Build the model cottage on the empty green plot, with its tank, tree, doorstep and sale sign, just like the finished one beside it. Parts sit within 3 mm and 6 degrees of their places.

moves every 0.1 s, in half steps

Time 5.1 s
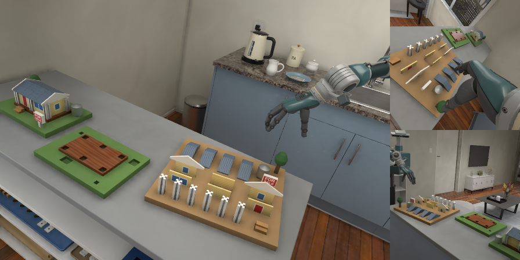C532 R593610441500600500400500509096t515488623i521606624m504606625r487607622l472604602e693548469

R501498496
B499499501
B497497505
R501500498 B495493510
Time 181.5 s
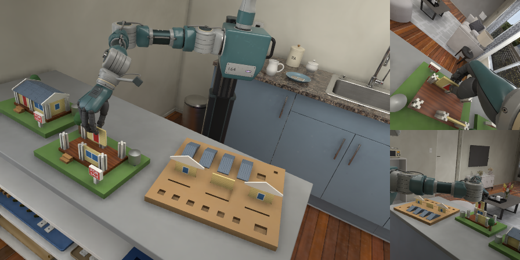C532 R438629439498600496452496412003t515537624i524555625m507555625r490541561l479539556e441581545

R397490532500504500500
R412494526
R435500519499502502500
R464506512499502502500
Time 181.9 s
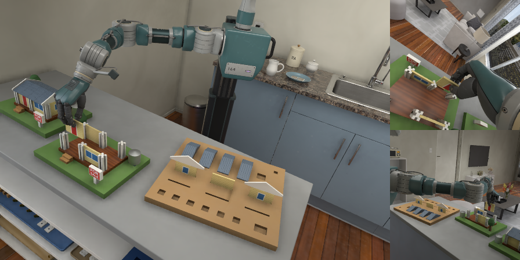C532 R420628444498600496451496413003t515537624i524555625m507555625r490541561l479539556e440580550

R487512507
R499510504
R503508503
R503502503
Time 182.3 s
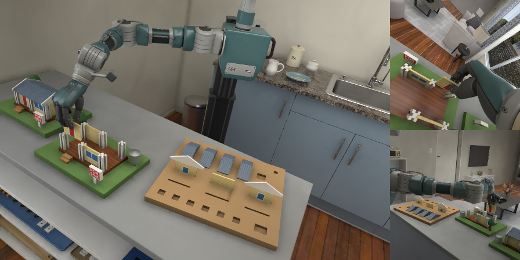C532 R419631444498600496450496413003t515537624i524555625m507555625r490541561l479539556e440581550

hold
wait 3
R503496503
hold
hold
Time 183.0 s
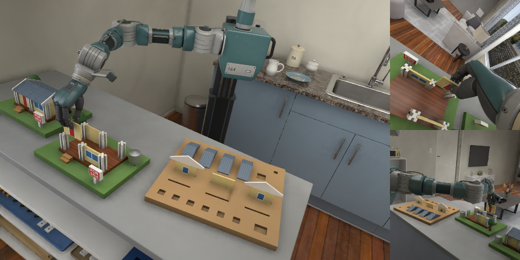C532 R419630444498600496450496413003t515537624i524555625m507555625r490541561l479539556e440581551

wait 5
R502502501
R502504501
R502508501
R503508503
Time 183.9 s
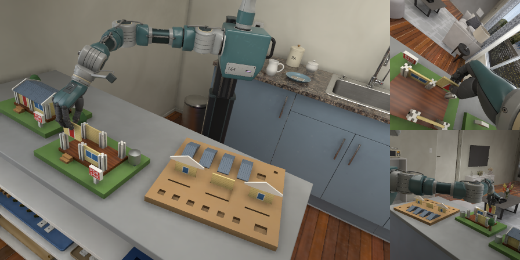C532 R419632444498600496450496413003t515537624i524555625m507555625r490541561l479539556e440581550

R502510504
R502510504
R500510503
R503508503
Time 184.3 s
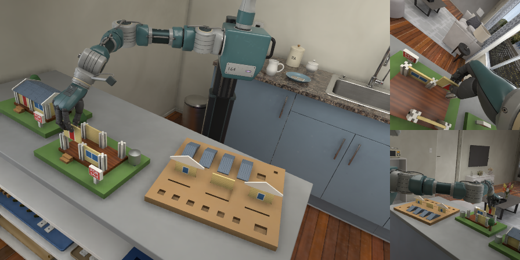C532 R419634444498600496450496413003t515537624i524555625m507555625r490541561l479539556e440581550

R503508503
R503504503
hold
hold
R503500503
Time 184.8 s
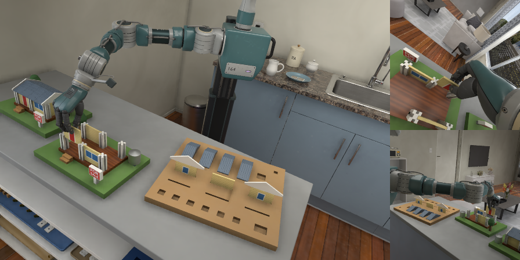C532 R419635444498600496450496413003t515537624i524555625m507555625r490541561l479539556e440581550

R503504503
R503518503
R503532503e501500493
R502540501e501502493
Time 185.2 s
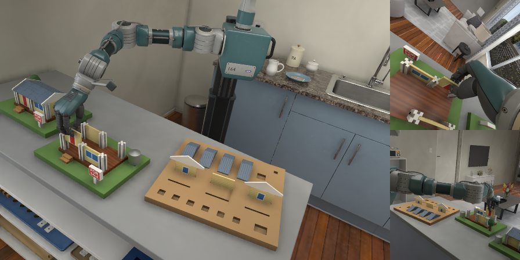C532 R419640444498600497450496413003t515537624i524555625m507555625r490541561l479539556e440581550

R502538501e501502493
R503530503
R503518503
R503512503
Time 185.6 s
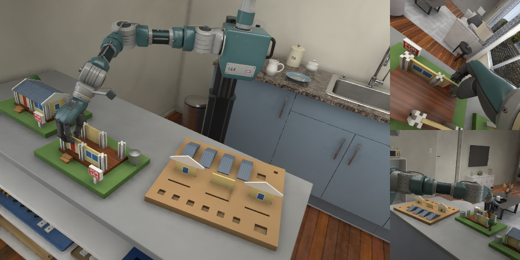C532 R419646444498600496450496413003t515537624i524555625m507555625r490541561l479539556e440582549

R503506503
R503502503
hold
hold
hold
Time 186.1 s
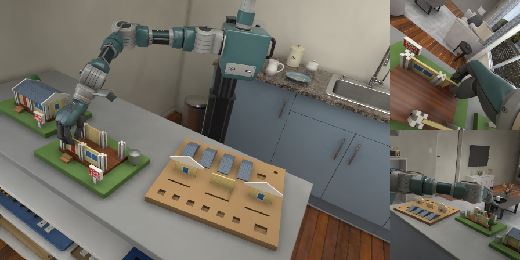C532 R419647444498600496450496413003t515537624i524555625m507555625r490541561l479539556e440582548

R503500503t500502500i500499500m500499500
R503502503t501500500i500499500m500499500
Rt500499500i500501500m500501500
Rt500498500i500502500m500502500
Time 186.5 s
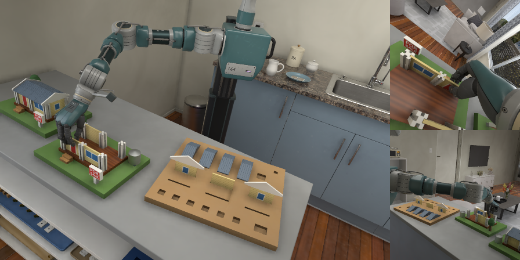C532 R419648444498600496450496413005t515536624i524555625m507556625r490541561l479539556e440582548

Rt500498500i500503500m500503500
Rt500497500i500505500m500505500r500500501
Rt500495500i500506500m500506500r500500502l500500502
Ri500505500r500499503
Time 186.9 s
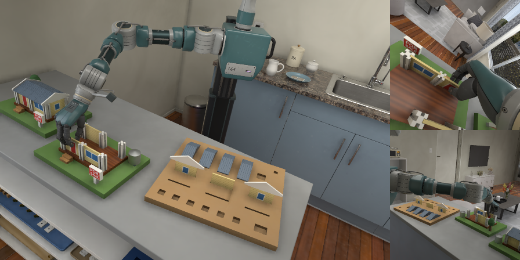C532 R419648444498600496450496413015t515532624i524561625m507562625r490541563l478539557e440582548

Rr500500502
R503490503r500500502l500500502
R503476503r500500502
R509458502
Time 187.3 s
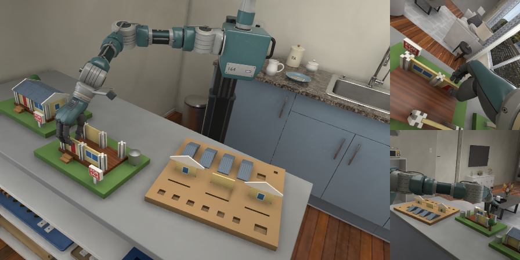C532 R419645444498600496450496413018t515530624i524563625m507563625r490540566l478539559e440582549

R521442499l501500501
R548442495
R583460490500498500500
R607476486500494500500
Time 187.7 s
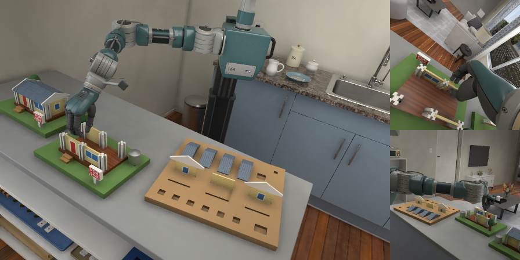C532 R432635443498600496451496413018t515530624i524563625m507563625r490540566l479539560e440581550

R615490485
R615496485501496498500
R615502485501494498500
R618504485500494500500e511502455
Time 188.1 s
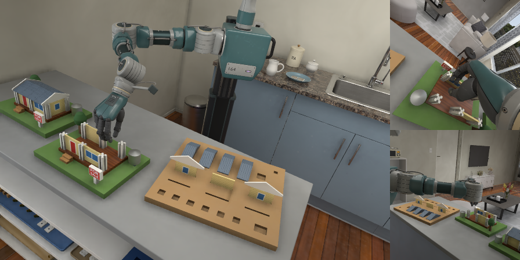C532 R453635440498600497454496411018t515530624i524563625m507563625r490540566l479539560e441582544

R618504485500494500500
R615502485
R615504485500496500500
R617504487500494500500
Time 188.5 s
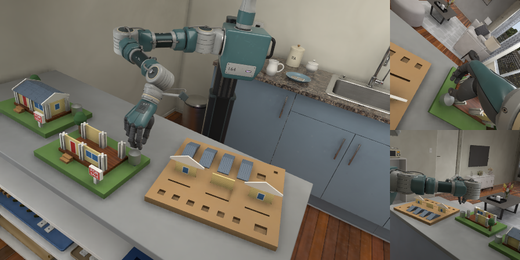C532 R480636436498600496458496409018t515530624i524563625m507563625r490540566l479539560e445583532

R617504487500494500500e530508437
R617504487500496500500e536504431
R615504485500496500500e542504429
R615504485500494500500
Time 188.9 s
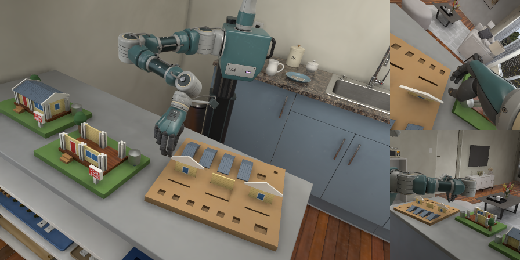C532 R504637433498600496461496408018t515530624i524563625m507563625r490540566l479539560e453585517

R615500485500494500500
R615506488500494500500
R615506485e564506434
R615510485500496500500
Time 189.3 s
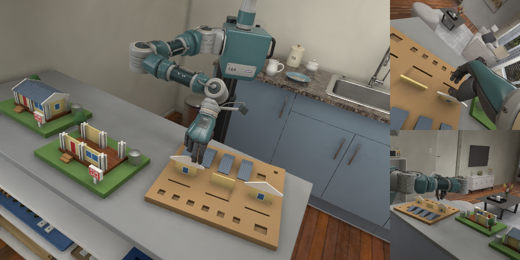C532 R526638430499600496464496407018t515530624i524563625m507563625r490540566l479539560e466587502

R615512485500494500500
R601520490
R578526493500496500500
R547528497
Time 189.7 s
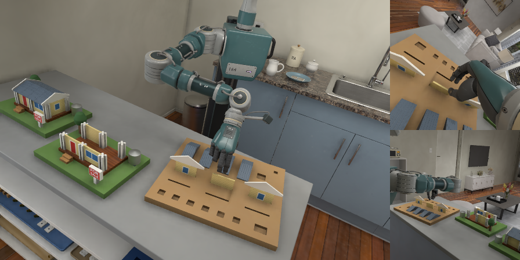C532 R547642427498600497467497406018t515530624i524563625m507563625r490540566l479539560e481590492

R520524501e518506491
R506516502
R502510501
R502506501
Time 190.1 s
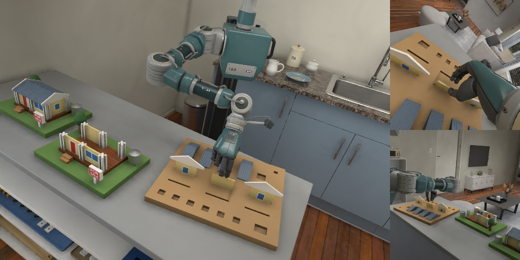C532 R549647427499600497467497406018t515530624i524563625m507563625r490540566l479539560e484591491

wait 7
R502500501
hold
hold
hold
R502500504
R502504504
R502520501
